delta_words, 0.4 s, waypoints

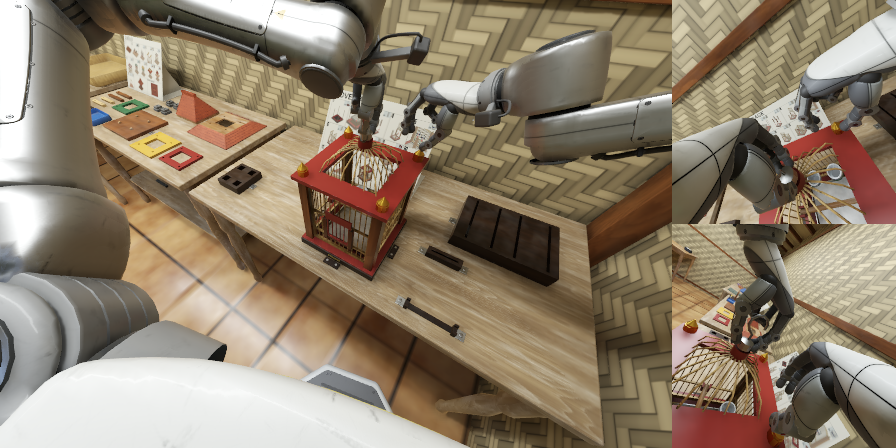R 174 251 456, -18 94 29, -50 -34 80, 33, tips 14 26 134, 26 75 135, 7 75 135, -11 44 71. L 63 234 448, -1 100 0, -31 0 -95, 19, tips 16 -33 134, 26 -68 136, 7 -68 135, -11 -44 71. Base. Camera 584, 0 77 64, 100 0 0

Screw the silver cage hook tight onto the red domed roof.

R left 1 tipaway 0 open 1t500500500i500501500m500501500r500500500 L left 1 cw 42 tipright 1 close 18t503470489i497518494m499516494r500500495
